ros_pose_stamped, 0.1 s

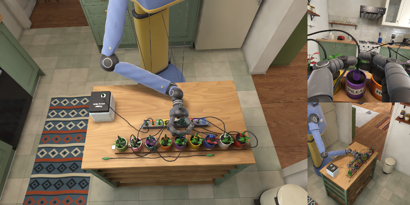R 911 -442 1024, 87 -50 2, -50 -87 3, 3, tips 0 -15 159, 15 9 160, -15 12 160. Base. Camera 1198 -736 2071, -45 23 -87, 52 85 -4
pose: {position: {x: 0.9113, y: -0.4418, z: 1.0241}, orientation: {x: 0.681, y: -0.170, z: 0.686, w: 0.193}}
gripper: {position: 0.0026}
thumb: {thumb_x: 0.0000, thumb_y: -0.0145, thumb_z: 0.1587}
index: {index_x: 0.0152, index_y: 0.0093, index_z: 0.1598}
middle: {middle_x: -0.0152, middle_y: 0.0118, middle_z: 0.1603}
base: {forward: 0.0000, left: 0.0000, turn_left: 0.000}

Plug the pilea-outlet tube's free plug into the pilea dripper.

pose: {position: {x: 0.9110, y: -0.4412, z: 1.0172}, orientation: {x: 0.678, y: -0.166, z: 0.688, w: 0.198}}
gripper: {position: 0.0000}
thumb: {thumb_x: 0.0000, thumb_y: 0.0078, thumb_z: 0.1428}
index: {index_x: 0.0152, index_y: -0.0086, index_z: 0.1481}
middle: {middle_x: -0.0152, middle_y: -0.0086, middle_z: 0.1483}
